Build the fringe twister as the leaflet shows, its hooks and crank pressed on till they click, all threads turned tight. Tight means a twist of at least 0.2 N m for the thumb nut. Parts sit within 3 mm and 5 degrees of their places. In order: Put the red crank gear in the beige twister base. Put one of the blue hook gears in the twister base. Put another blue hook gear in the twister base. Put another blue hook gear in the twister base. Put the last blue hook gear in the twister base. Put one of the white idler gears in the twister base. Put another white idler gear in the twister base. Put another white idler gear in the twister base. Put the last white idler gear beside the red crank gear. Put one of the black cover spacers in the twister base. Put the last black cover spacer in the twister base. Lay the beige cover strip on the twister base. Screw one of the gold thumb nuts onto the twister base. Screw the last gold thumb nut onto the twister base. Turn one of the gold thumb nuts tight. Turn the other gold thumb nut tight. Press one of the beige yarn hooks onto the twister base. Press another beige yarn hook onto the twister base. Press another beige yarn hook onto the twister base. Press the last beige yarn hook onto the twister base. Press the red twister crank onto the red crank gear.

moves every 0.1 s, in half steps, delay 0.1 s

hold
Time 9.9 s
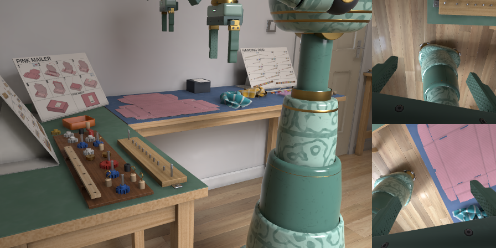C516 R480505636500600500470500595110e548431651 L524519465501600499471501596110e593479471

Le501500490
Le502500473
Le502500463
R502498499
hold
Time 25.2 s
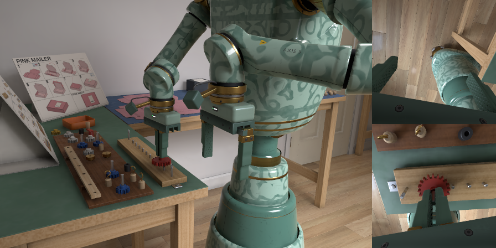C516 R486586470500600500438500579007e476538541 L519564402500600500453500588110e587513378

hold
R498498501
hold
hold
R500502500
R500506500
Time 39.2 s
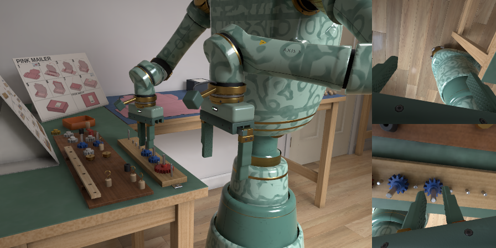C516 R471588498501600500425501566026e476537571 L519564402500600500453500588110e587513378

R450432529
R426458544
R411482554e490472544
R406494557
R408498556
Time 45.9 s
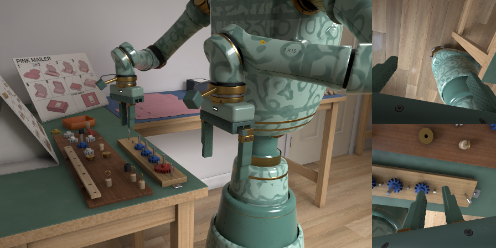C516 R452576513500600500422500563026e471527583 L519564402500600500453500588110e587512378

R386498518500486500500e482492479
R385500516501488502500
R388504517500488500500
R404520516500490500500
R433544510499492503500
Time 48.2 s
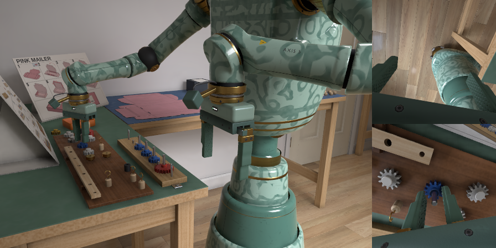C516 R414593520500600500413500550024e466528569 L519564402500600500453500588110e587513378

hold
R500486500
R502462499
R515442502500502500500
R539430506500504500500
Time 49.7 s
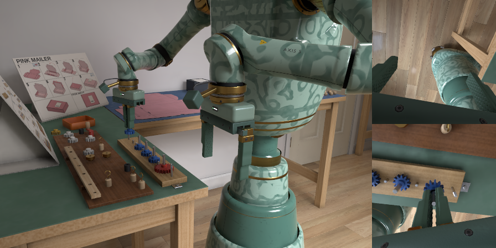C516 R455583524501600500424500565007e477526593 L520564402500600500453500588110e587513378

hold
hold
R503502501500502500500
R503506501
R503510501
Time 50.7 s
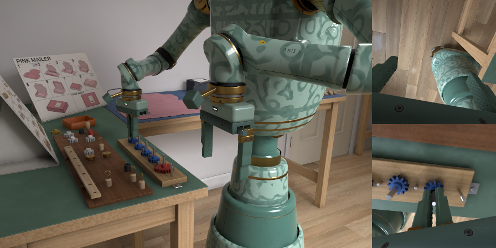C516 R457590525501600500425500566007e480529593 L519564402500600500453500588110e587513378

hold
R500500500500500500523
hold
hold
hold
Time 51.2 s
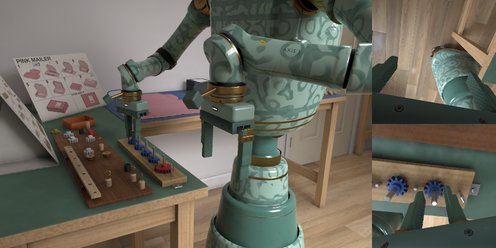C516 R457591525500600500425500566030e480529593 L519564402500600500453500588110e587513378

R500494500
R500472500
R494446502500498500500e485482507
R469432508500488500500e475470509
R442434518499476498500e468464509
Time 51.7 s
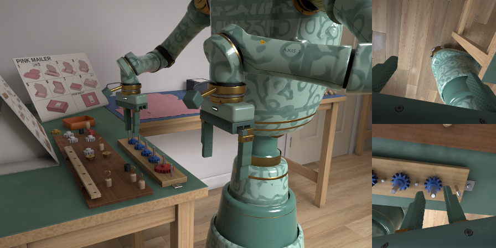C516 R456583525500600499424501565030e478527594 L519564402500600500453500588110e587512378

R421456524499466498500
R413482527500462500500
R408494527500462500500
R408498527500462500500
R408504527500462500500
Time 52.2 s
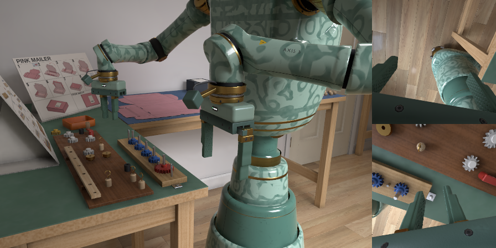C516 R434576532501600499408501539030e472521594 L519564402500600500453500588110e587513378

R412514525501462502500
R430532521499472503500
R456548513499482503500
R479538508
R495516503501496502500
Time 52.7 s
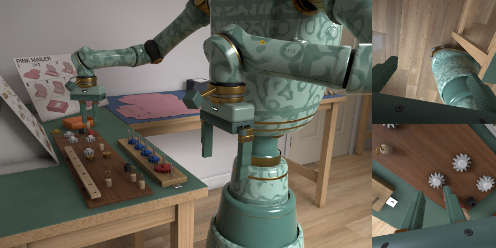C516 R417583537501600499401502514030e469522587 L519564402500600500453500588110e587513378

hold
hold
R500516500
R497530499
R498540501
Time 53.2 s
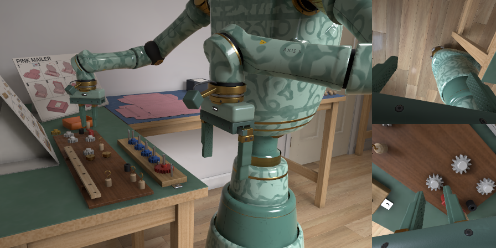C516 R416586537501600499401501514030e469524586 L519564402500600500453500588110e587513378

R498540501
R500538500
R500528500
R503514501
R503504501501500502500
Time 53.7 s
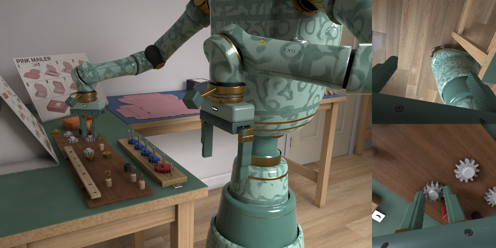C516 R416595537501600499401501514030e470527583 L519564402500600500453500588110e587513378

hold
R500500500
R500500500500500500470
hold
hold
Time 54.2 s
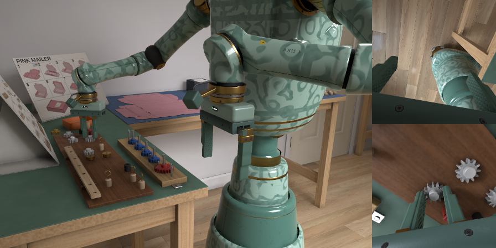C516 R416595537500600500401500514028e470527583 L519564402500600500453500588110e587513378

hold
R500496500
R500478500
R500456500e498490511
R504426500
R512408497
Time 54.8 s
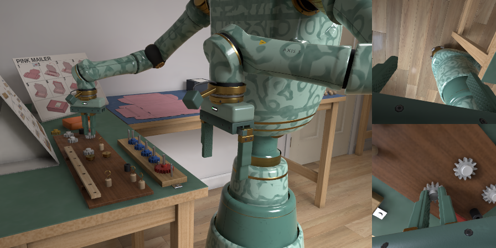C516 R416591537500600500401500514014e470526584 L519564402500600500453500588110e587513378

R538416485500502500500
R566438473499504498500
R588466463501504497500
R596488461501504497500
R599500458501504497500
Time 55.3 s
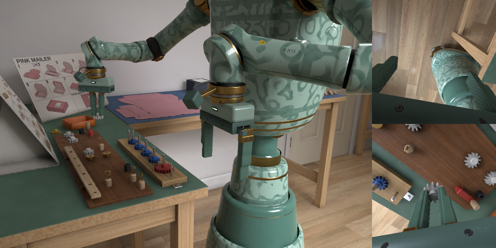C516 R428573532499600500401499516014e470520592 L519564402500600500453500588110e587513378

R602502459499506498500e513516499
R602506459e515522490
R597516459500504500500e515528483
R578544467502504499500e523538481
R553572478
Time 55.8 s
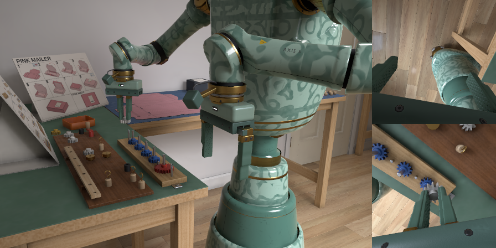C516 R453574521500600500402500520014e473524591 L519564402500600500453500588110e587512378

R525570491
R509554499
R500528500
hold
hold
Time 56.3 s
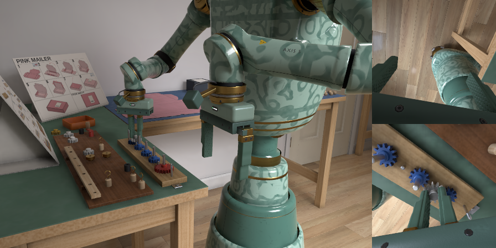C516 R460589518500600500402500521014e479532588 L519564402500600500453500588110e587513378

R501498502
hold
R501502502499498498500
R500504500499496498500
R500508500
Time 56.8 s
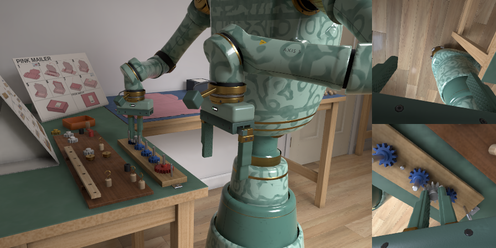C516 R460589518501600500402501520014e479532588 L519564402500600500453500588110e587513378

R502512499
R503516501
R501516502
R501512502
hold
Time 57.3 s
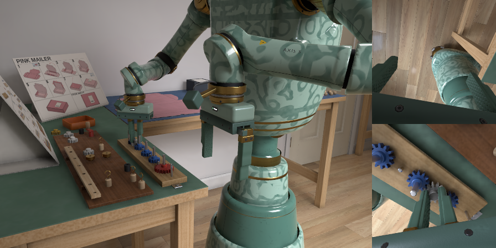C516 R460593518501600499402501519014e480533588 L519564402500600500453500588110e587513378

hold
hold
R501500502500498500516
hold
R500498500500500500500
R500498500
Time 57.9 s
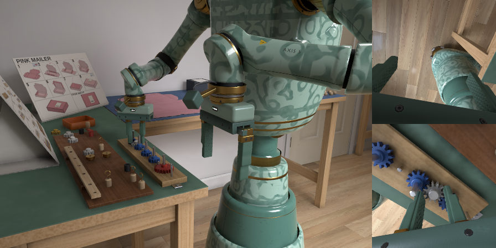C516 R460593518501600499402501518030e481533588 L519564402500600500453500588110e587513378

R500488500
R500468500
R492442495500498500500
R477422491500496500500
R455426481500492500500e460478478
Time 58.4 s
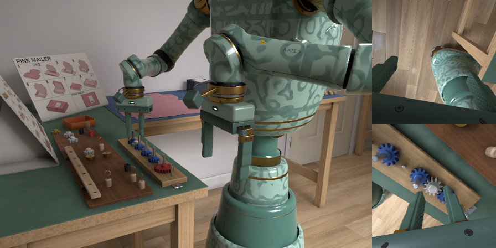C516 R459585518501600499402501518030e478531588 L519564402500600500453500588110e587513378

R430452471500488500500
R411478464499484498500
R404492461500482500500
R404500461500482500500
R404508461500482500500
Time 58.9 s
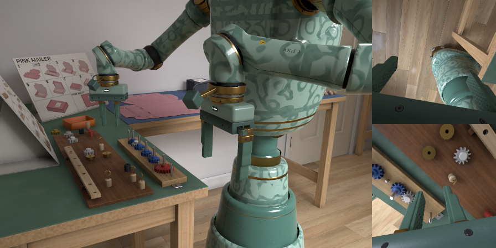C516 R439576510501600499400501505030e468527578 L519564402500600500453500588110e587513378

R420524468498486501500e489508434
R448542478499490503500
R475542490
R492524498499498503500
hold
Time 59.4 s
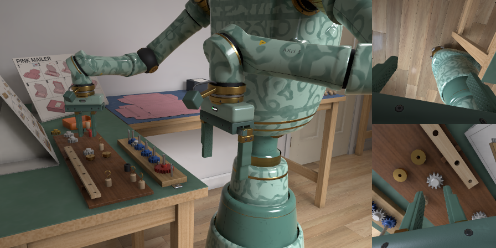C516 R424583504502600500400502496030e465529563 L519564402500600500453500588110e587513378

hold
hold
R498514501
R498530501
R500540500
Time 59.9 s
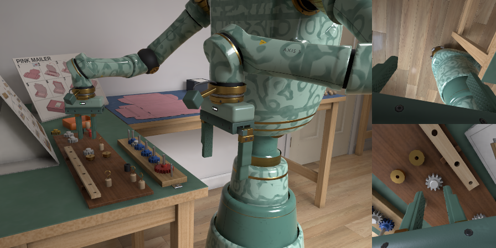C516 R424586504501600499400501496030e465529563 L519564402500600500453500588110e587513378

R500540500501500502500
R500536500
R500528500
R501516502
hold
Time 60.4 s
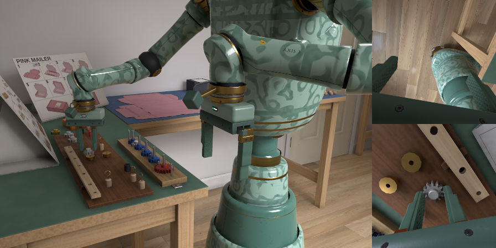C516 R423595504501600500400501496030e467532561 L519564402500600500453500588110e587513378

hold
hold
hold
R500498500500500500469
hold
hold
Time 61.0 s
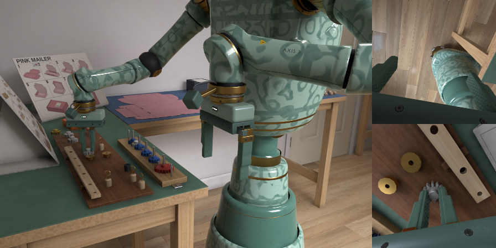C516 R424595504500600500400500496015e468532561 L519564402500600500453500588110e587513378

R500500500
R500496500
R500476500
R500452500
R507422500500502500500
R522406500500504500500
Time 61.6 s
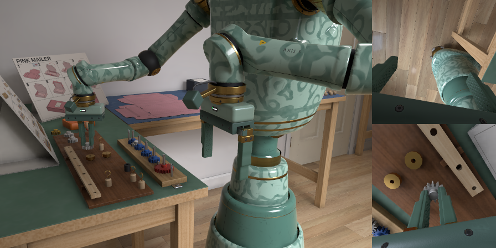C516 R424588504500600500400500496014e467531562 L519564402500600500453500588110e587513378

R554422503500508500500
R588452504501514497500
R609480504501518497500
R614494504501518497500e521512534
R616502504501518497500e524514527
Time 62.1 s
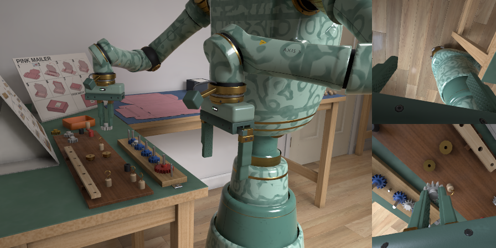C516 R442574504499600499400499507014e466528572 L519564402500600500453500588110e587513378

R615510505501518497500e525516520
R598536504502516499500
R576562504502512499500
R544568503
R517556501
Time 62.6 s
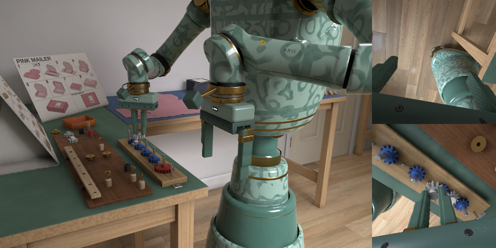C516 R467583505500600500402500520014e474534576 L519564402500600500453500588110e587513378

R503532501
hold
hold
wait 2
R502504499499500498500
R503508498
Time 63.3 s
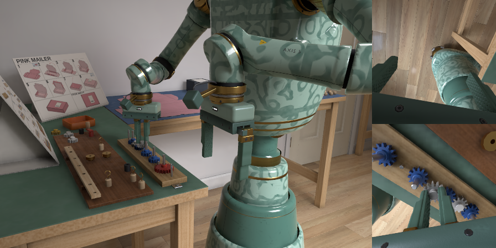C516 R467588505500600500402500520014e478537577 L519564402500600500453500588110e587513378

R503512498
R502514499
R501516502
R501516502
R500510500
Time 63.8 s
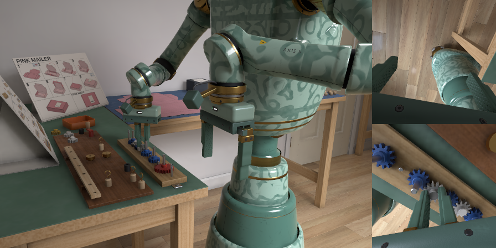C516 R468592505501600499402501520014e480538577 L519564402500600500453500588110e587513378

hold
hold
hold
R501502502500500500515
hold
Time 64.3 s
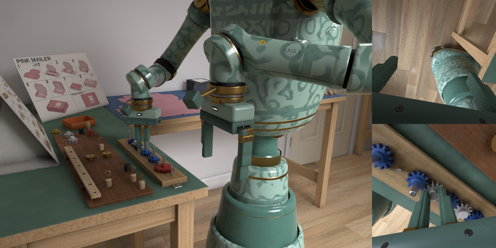C516 R468593505501600499402501520015e480538577 L519564402500600500453500588110e587513378

R500500500
hold
R500486500
R498460501
R481438507e477480505
R457430518
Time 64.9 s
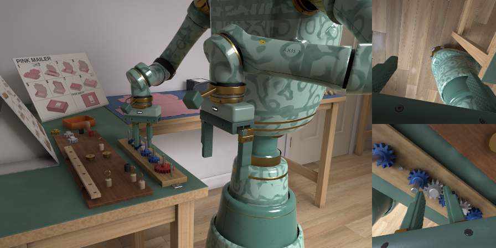C516 R468590505501600499402501520029e479537577 L519564402500600500453500588110e587513378

R430442528
R408470537
R397490544
R396498545
R397498544e489486505
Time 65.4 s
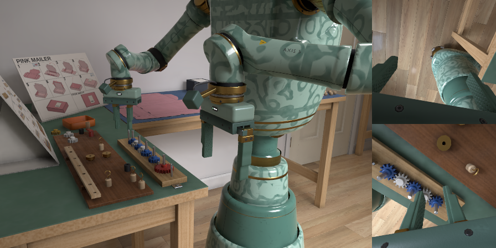C516 R449579513501600499402501520029e471529582 L519564402500600500453500588110e587512378

R396498542
R397498544
R397498544
R397500544
R398502541
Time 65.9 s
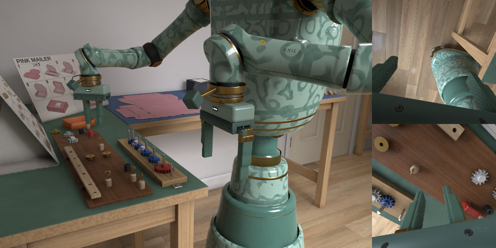C516 R422579524502600499402502520029e467524581 L519564402500600500453500588110e587512378

R409512536
R433530526498500501500
R463534516
R485518507501500502500
R497504502
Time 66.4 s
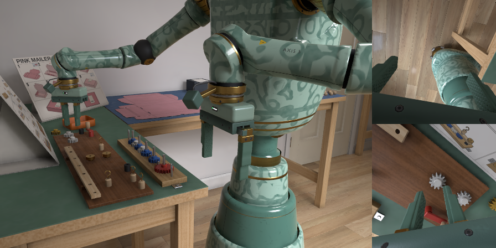C516 R402583533502600498402502520029e462522572 L519564402500600500453500588110e587512378

hold
hold
R500516500
R500530500499500503500
R500540500
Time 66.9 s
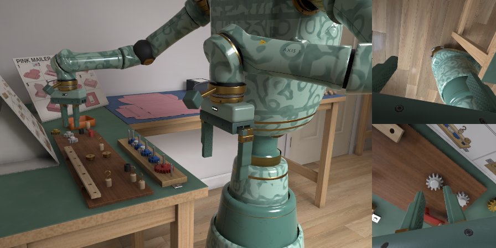C516 R401585533501600499402501520029e462522572 L519564402500600500453500588110e587512378

R498540501501498502500
R500536500
R502526499
R501516502
hold
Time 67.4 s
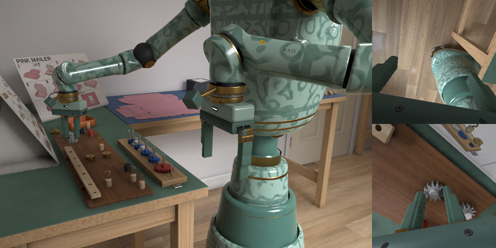C516 R401595533500600500402500519029e463524568 L519564402500600500453500588110e587512378

hold
hold
R501498502500500500470
hold
hold
